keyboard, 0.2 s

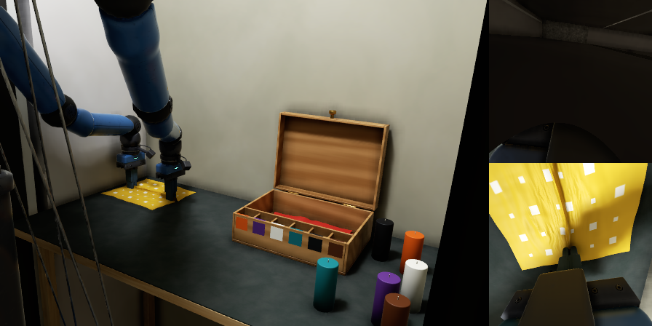R -234 513 1354, 0 100 0, 56 0 83, 2. L -397 513 1460, 0 100 1, 56 0 83, 2. Base. Camera 527, 1 27 96, 100 -4 0

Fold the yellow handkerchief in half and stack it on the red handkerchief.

R> d1 r20 x2 L> r19 x1
